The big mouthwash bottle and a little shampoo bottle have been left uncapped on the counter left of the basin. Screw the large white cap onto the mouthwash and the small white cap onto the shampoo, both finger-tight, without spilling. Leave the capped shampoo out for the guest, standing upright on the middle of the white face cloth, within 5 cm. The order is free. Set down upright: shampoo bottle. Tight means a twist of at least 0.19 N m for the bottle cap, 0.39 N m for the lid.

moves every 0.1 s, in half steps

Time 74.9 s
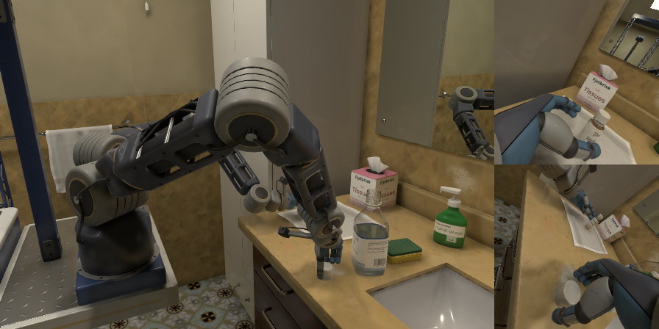C517 R546627435500600500546500589060t513503605i517575605m503576605r490577603e503519369 L557620514591524467467493406057t512496605i520426606m505426605r491466555e459558543

R497506499 L432464523
R498504501 L437462521e445466529
R498502501 L450468516
R498500501 L471480509
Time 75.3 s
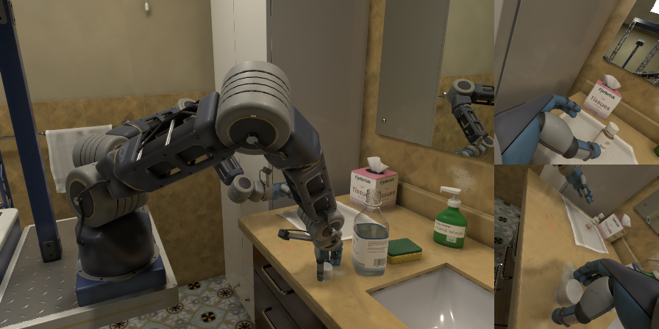C517 R546629435500600500546500589060t513503605i517575605m503576605r490577603e503520369 L545613519591523467467493406057t512496605i520426606m505426605r491466555e448550549

hold
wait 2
L497498499
hold
Lt500504500i500494499m500498500r500500501
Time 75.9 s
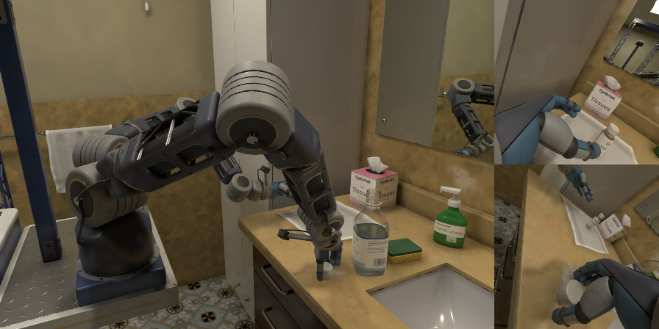C517 R546629435500600500546500589060t513503605i517575605m503576605r490577603e503520369 L545612519591523467467493406057t512496605i520426606m505426605r491466555e447549549

Lt500516498i499482495m500488498r500499513
Lt500526492i498472489m499478494r498479536
Lt499529487i497474488m498470489r497447539
Lt500521486i498481489m498478491r496425517
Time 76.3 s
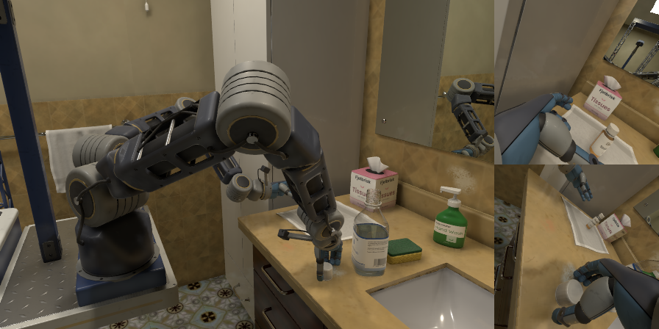C517 R546629435500600500546500589060t513503605i517575605m503576605r490577603e503520369 L545612519591523467467493406081t512523597i518397595m504400598r489434597e447549549

Lm499486492r500442497
Lm500493494
Lr502491494
Rt500506500i500494500m500494500r500495500 Lt500498502i500505504m500504503r501503503
